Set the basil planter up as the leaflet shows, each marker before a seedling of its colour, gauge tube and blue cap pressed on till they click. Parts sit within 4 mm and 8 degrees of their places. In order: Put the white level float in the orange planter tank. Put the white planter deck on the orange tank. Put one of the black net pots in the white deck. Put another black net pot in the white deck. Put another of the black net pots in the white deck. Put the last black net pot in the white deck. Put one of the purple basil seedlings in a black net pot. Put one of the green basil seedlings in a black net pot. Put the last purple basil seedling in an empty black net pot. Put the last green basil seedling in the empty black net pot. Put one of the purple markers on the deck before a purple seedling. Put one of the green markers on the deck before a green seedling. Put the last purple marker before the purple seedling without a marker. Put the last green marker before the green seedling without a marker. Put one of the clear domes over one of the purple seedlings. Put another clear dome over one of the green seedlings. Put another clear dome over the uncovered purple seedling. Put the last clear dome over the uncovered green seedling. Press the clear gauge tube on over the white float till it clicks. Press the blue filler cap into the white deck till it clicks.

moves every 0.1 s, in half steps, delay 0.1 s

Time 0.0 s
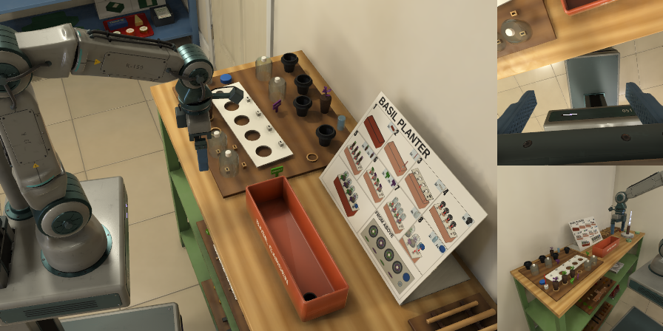C546 R467729483500600500516500401110e391641450

hold
B503500506
B511500521
B522501540
B529501555
R502502503 B531502558
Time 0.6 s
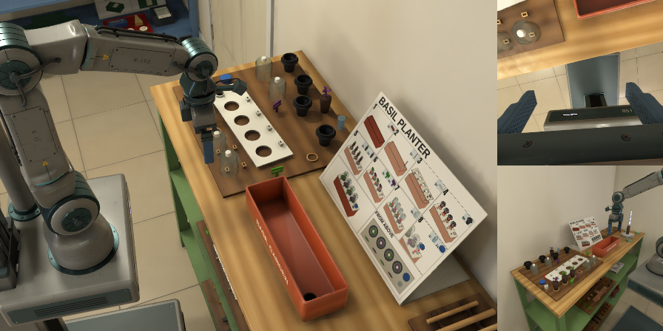C546 R471729493500600500526500403110e398641453

B527501551
B520501536
R499498498 B509500515
R500498496
hold
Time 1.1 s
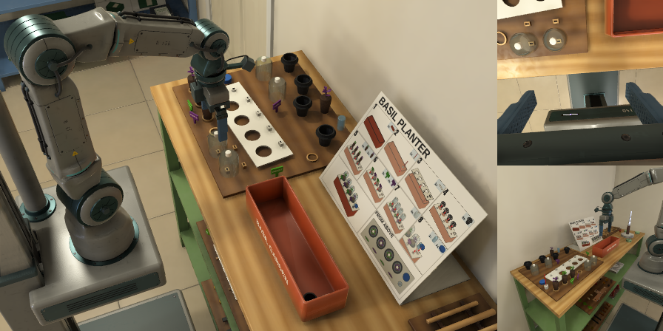C546 R474729505500600500536500407110e406641457

hold
hold
hold
hold
R482484517501500497500
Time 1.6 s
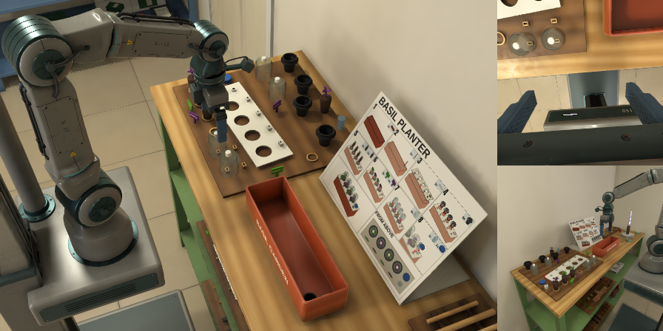C546 R474729504500600500536500407110e406641457

R462466535501500495500
R442450552503500494500
R435444560503500494500
R431440565502500492500
R429440566504500491500
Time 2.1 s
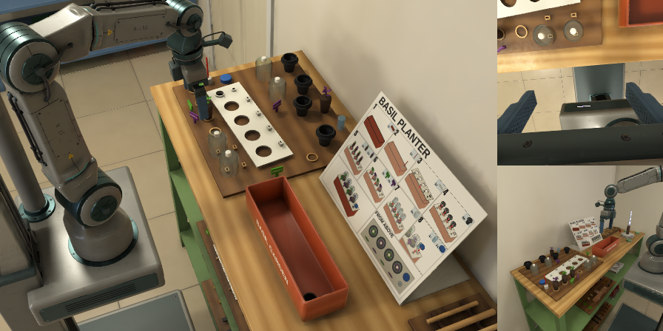C546 R460716518507600502536499407110e399642452

R429440566505500493500
R431440565505500493500
R431440565503500494500
R432442562503500494500
R445454552503500494500
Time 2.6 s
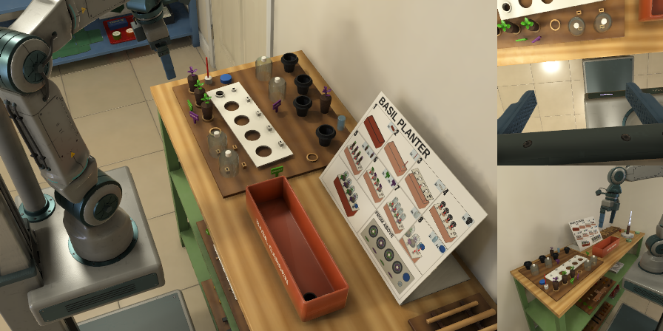C546 R442700535514599505536500407110e398642452

R459468537
R479482519502500499500
hold
hold
hold
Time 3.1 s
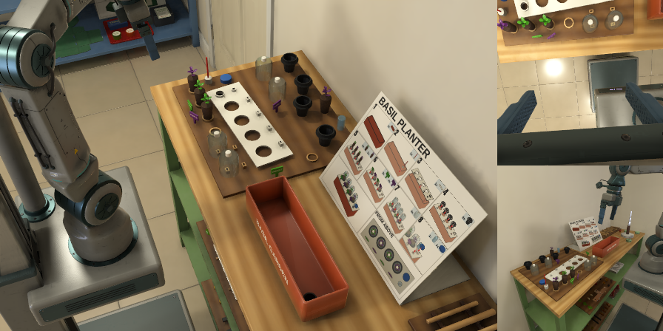C546 R436696540516598506535500406110e398642453

hold
R500500500
R504492511
R510476529
R518476559
R525494585498500501500
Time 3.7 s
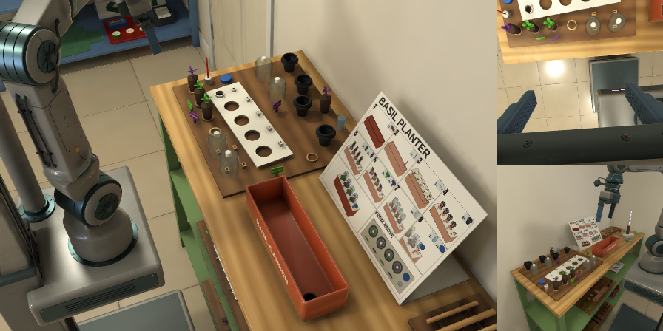C546 R438692546516598506535500406110e403641459

R530518601499500503481
R532532604499500503500
R530540601499500503480
R529546599
R530554598501500502483
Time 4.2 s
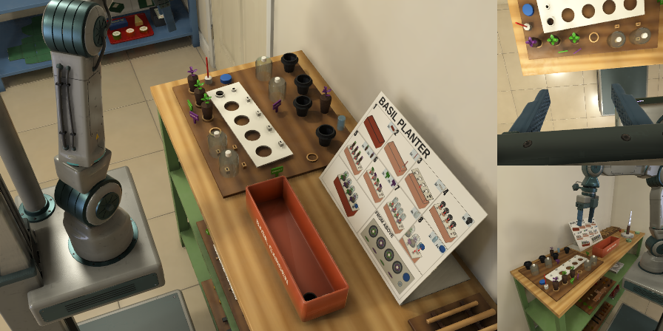C546 R446700572514599505535499406075e420646484

R528556594501500502500
R527560593501500502483
R526564591501500502500
R526568586501500502485
R526572582499500503500
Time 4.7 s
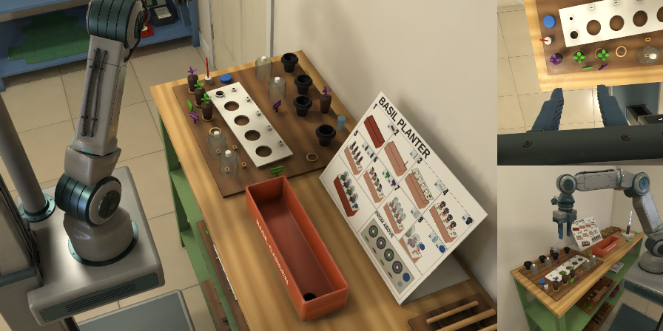C546 R454716596512599504535500406026e431659507

R524578578
R522582575
R521586569501500502500
R520590563
R517598555501500502500
